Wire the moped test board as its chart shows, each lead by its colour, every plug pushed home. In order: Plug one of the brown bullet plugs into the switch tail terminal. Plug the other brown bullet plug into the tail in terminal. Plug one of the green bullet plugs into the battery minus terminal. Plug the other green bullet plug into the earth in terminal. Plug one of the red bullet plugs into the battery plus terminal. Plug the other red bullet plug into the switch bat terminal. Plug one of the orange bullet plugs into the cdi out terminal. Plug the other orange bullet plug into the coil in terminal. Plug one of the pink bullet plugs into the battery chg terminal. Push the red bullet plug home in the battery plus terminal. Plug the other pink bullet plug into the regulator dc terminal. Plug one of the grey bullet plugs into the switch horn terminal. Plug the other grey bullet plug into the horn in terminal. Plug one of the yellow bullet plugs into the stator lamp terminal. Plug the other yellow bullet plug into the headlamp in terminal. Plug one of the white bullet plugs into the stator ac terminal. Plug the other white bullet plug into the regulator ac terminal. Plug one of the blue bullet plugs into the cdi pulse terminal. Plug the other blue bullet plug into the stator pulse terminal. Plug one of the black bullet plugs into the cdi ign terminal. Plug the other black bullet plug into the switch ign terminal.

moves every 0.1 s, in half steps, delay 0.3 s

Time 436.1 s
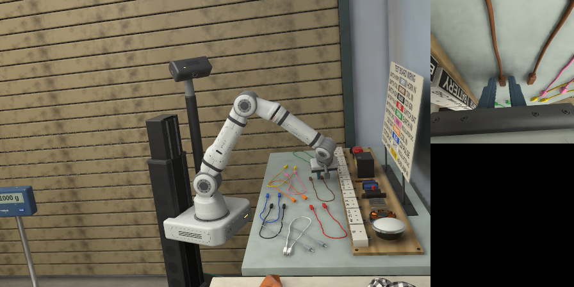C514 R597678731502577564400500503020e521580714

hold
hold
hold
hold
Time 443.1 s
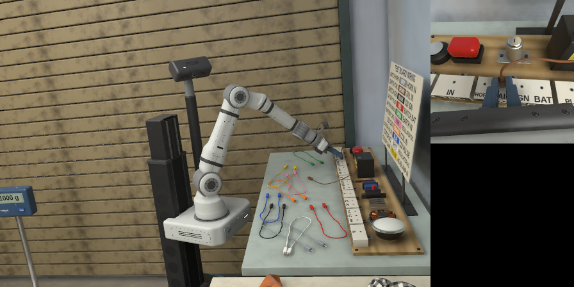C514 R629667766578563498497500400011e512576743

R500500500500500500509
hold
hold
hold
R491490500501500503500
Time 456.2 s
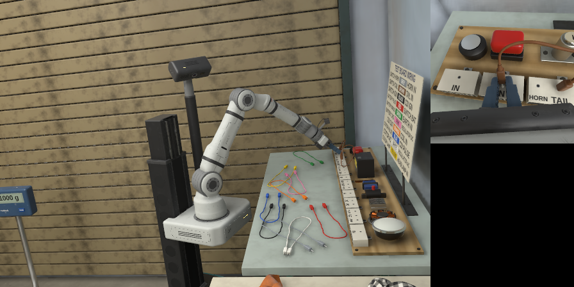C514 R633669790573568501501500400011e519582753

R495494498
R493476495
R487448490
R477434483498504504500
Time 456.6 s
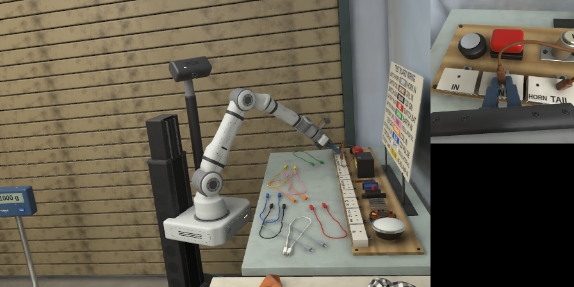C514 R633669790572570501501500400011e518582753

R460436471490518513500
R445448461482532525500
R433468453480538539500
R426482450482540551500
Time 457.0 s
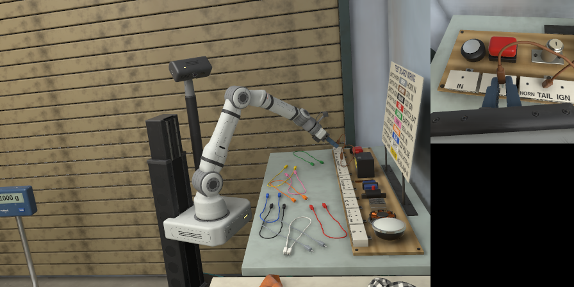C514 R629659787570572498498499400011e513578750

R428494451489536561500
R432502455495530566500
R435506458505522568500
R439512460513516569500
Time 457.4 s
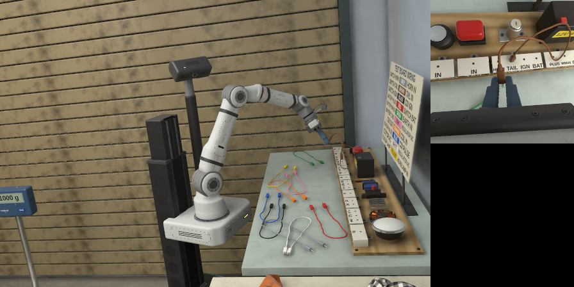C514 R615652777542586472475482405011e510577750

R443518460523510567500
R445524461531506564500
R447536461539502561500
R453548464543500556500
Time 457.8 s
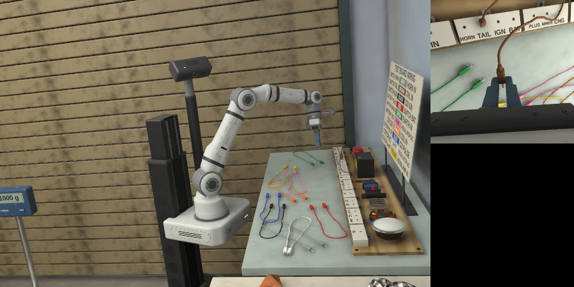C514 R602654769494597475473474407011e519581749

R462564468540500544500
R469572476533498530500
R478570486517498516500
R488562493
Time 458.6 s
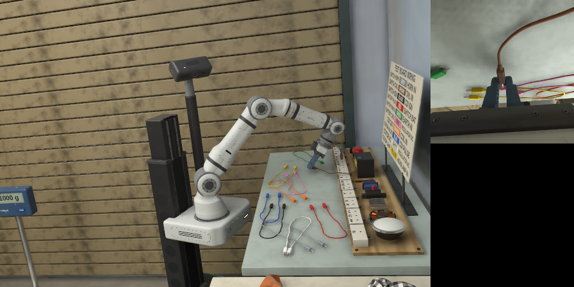C514 R588676758445583510481499402011e535590739

R500502500
R500496500
R502486501
R507476499
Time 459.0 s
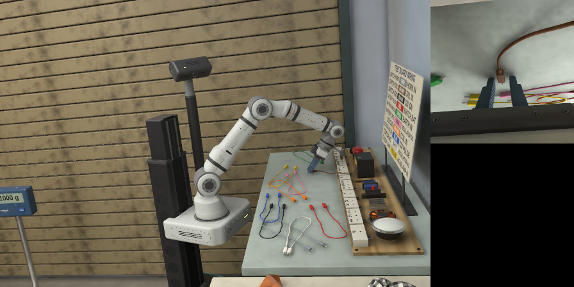C514 R588678758445583510481500402024e536591738

R519464495502504505500
R535458489501510512503
R555466485502512514500
R561478485504512515500
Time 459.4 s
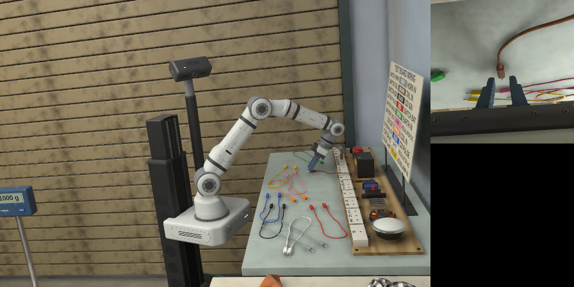C514 R589675758445583510481500402024e535591738

R551492488503510512500
R535498491501506507500
R516500498
hold
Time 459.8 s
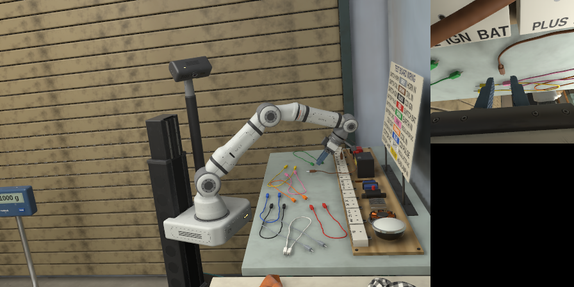C514 R600669755438577517473500404027e544599736

R500500500
hold
hold
hold
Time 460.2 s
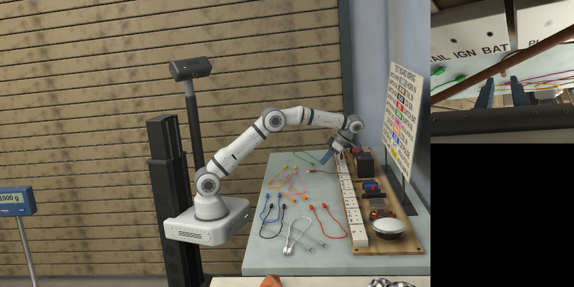C514 R603669754437576518471499404027e549605735

R473516508500500500494
R447532516501500498500
R444536517
R465532511501498498500
R482528505
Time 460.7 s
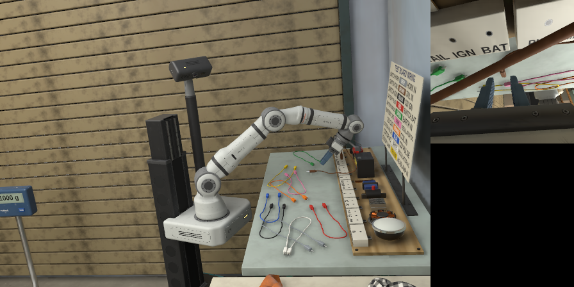C514 R601670755437576518471499404027e548603735

R490520502
R497512501
R500506500500500500479
hold
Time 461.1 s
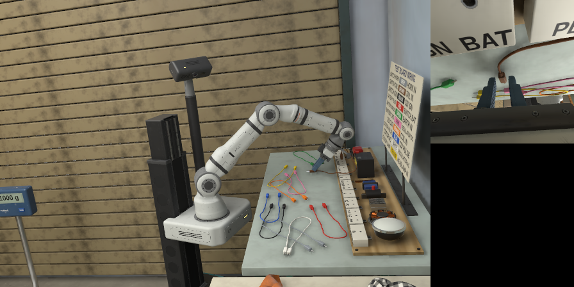C514 R593677757438576518472500404021e543598736

hold
hold
hold
hold
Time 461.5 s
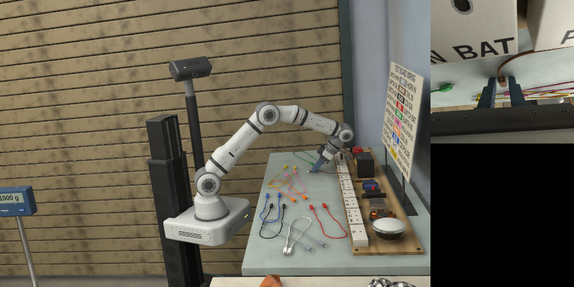C514 R592678757438576518472500404018e543598737

R500496500
R500482500
R503462503499500497500
R510432513498498486500
R518408523496496470500
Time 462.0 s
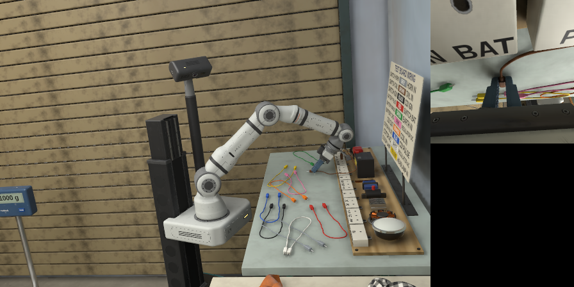C514 R592678757438576518472500404011e543598737

R533402534493492451500
R544414544491490437500
R554432550489490430500
R558444552490490428500
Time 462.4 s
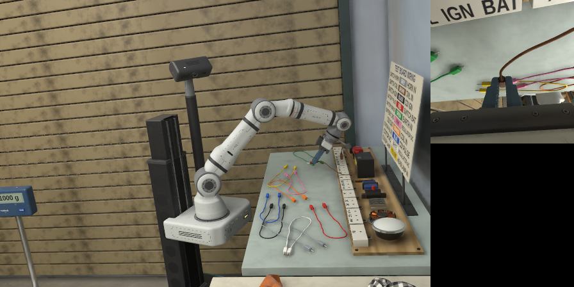C514 R595666760446583516473502404011e537592738

R566458553490490428500
R571468553490490428500
R575478553490490428500
R579486550490492428500
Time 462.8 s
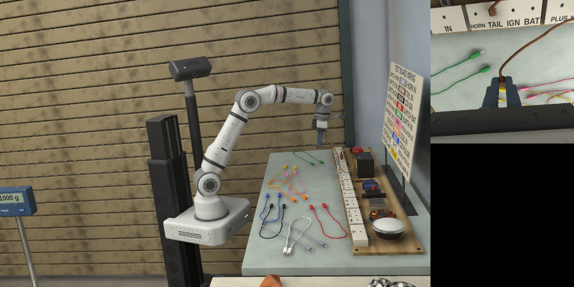C514 R605650770490599508483506402011e522581742

R581500549491492431500
R580516546491492437500
R567536536491492446500
R550552524494492458500
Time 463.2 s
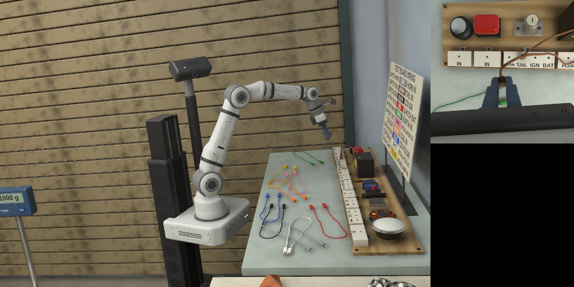C514 R621645781539592502493505400011e512576745

R529562513497494472500
R516566507498498484500
R503552503
R493534501
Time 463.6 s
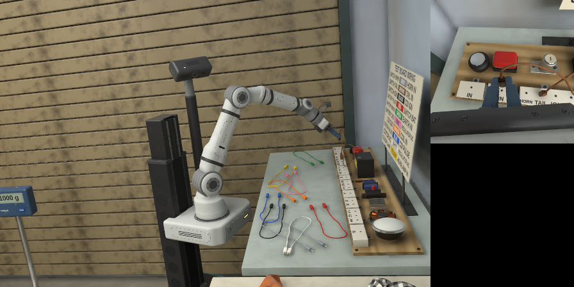C514 R634650788571570501500501400011e513578749

R484516502
R479508504
R484500502
hold
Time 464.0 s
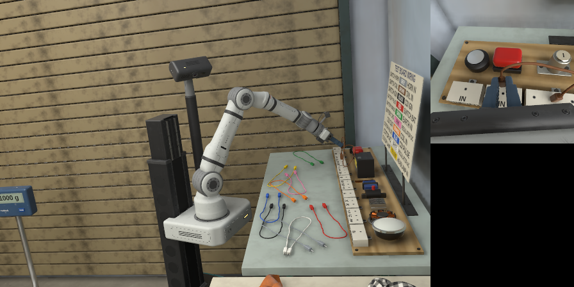C514 R636661790576565501501501400011e517580752

hold
hold
hold
R504502500
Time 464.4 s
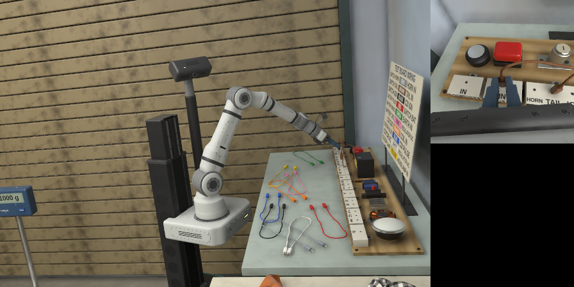C514 R633662790576565501501501400011e515579752

R509504500
R507508499
R503510499
R500510500
R500512500
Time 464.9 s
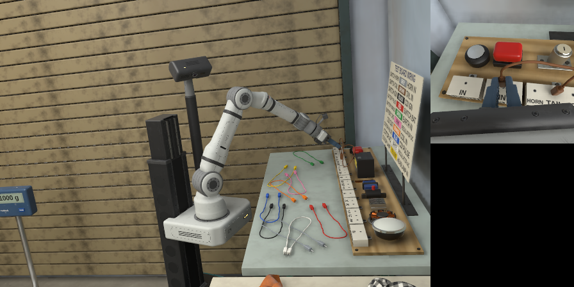C514 R634662790576565501501500400011e516580752

R500516500
R502520501
R504520500
R504516500
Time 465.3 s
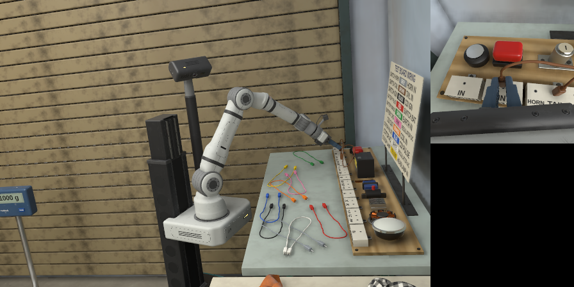C514 R634664790576565501501501400011e516580752

R504522500
R502502501500500500500
hold
hold
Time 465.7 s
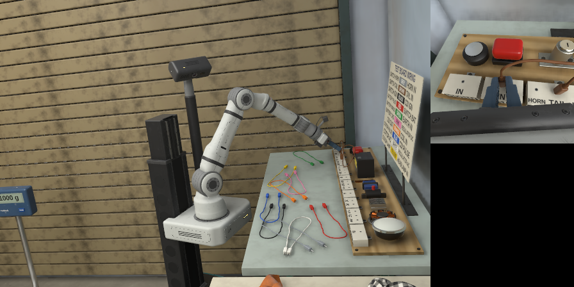C514 R634666790576564501501501400011e517581753

hold
hold
hold
hold
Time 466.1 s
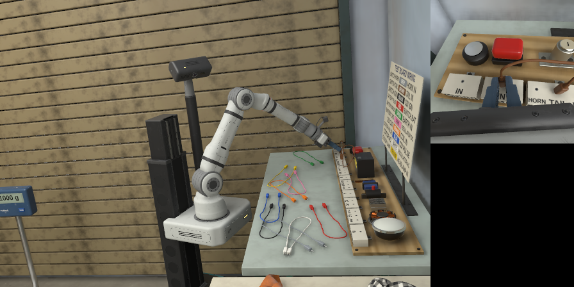C514 R634666790576564501501500400011e517581753

R503504499
R504508500
R504512500
R506518501
R506522501
R507528499
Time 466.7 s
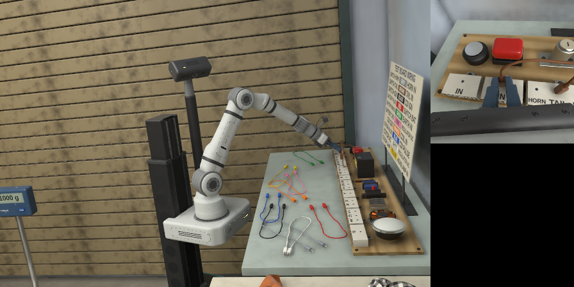C514 R634666790577564501501501400011e517581753

R509532500
R509528500
R509534500
R511538500
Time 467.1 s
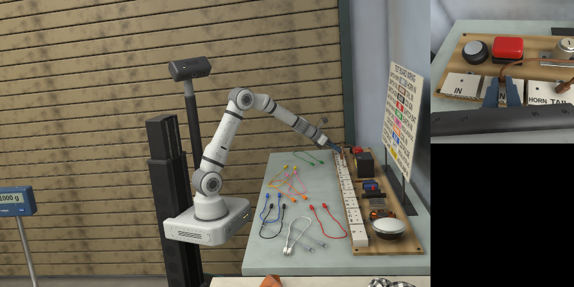C514 R634667790577564501501501400011e518581753

R512544499
R506506501499500502500
R504506500500500504500
hold
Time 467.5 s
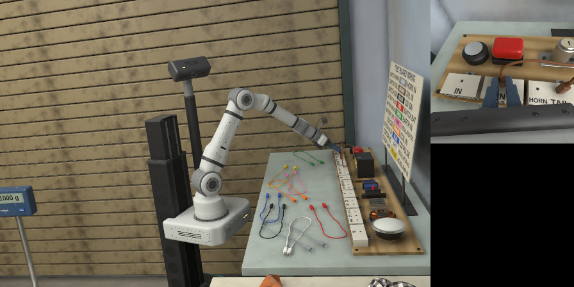C514 R634667790578562501501501400011e518581753

hold
hold
hold
R502500501500500500500
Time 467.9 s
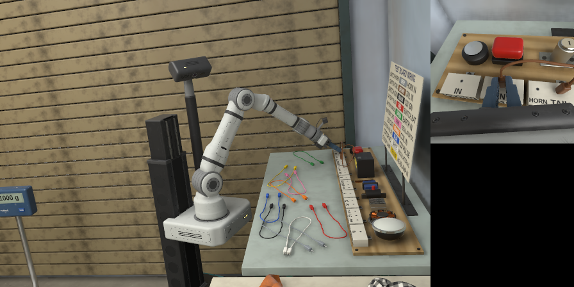C514 R634667790578563501501500400011e518581753

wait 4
R500500500
hold
hold
hold
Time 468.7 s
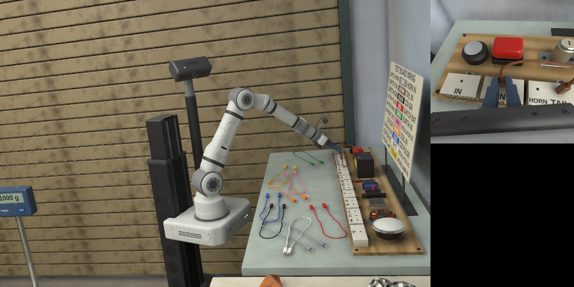C514 R634667790578563501501500400011e518581753

R500500500500500500510
R500500500500500500509
hold
hold
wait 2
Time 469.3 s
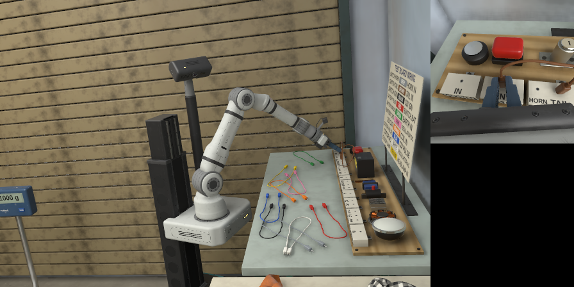C514 R634667790578563501501500400011e517581753

R497496501499500502500
R489484500500500504500
R476466500494498504500
R458442501478494501500
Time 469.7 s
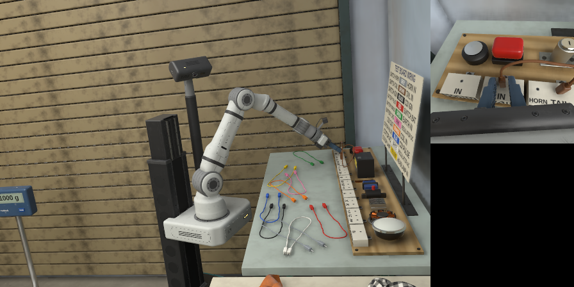C514 R634667790577563501501500400020e517581753

R448428503460490502506
R446430504442488507500
R452442505431484513500
R456452507428482519500
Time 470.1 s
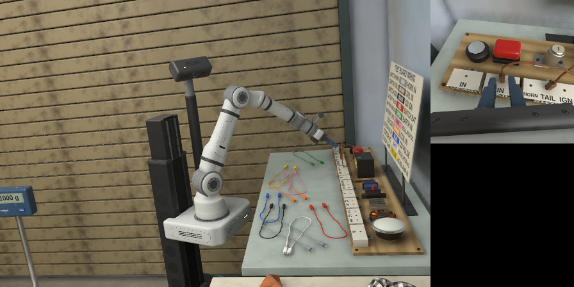C514 R628658790576564496504490401020e512578752

R457454507430482524500
R456460511433482532500
R456468516437482538500
R459482519443480540500
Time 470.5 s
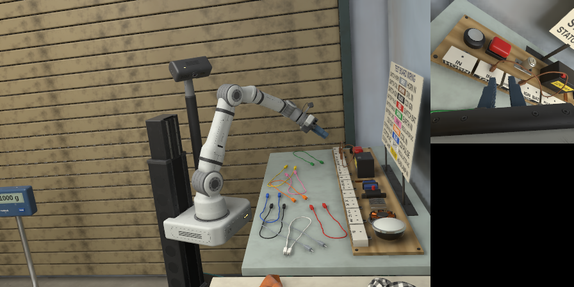C514 R618646791572564474518446418020e505575754

R466500522446480544500
R475520522450478548500
R487536519452476553500
R496544514457476558500
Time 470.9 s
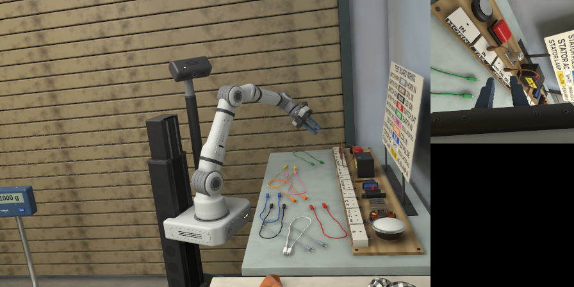C514 R609641795560566454545425451026e506578760

R501550512461476559500
R503552508464474561500
R502552505470472563500
R505556504474472563500
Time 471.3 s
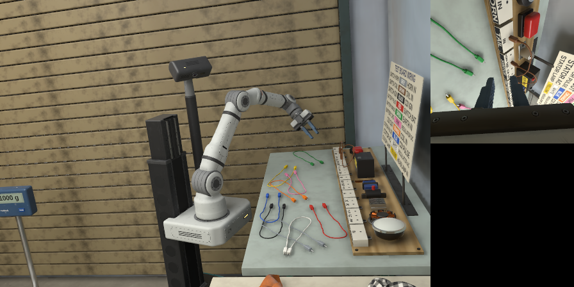C514 R606648798542568440578439485026e513586770

R504558500480474559500
R503556497485478548500
R502546495491484535500
R502536496495492517500
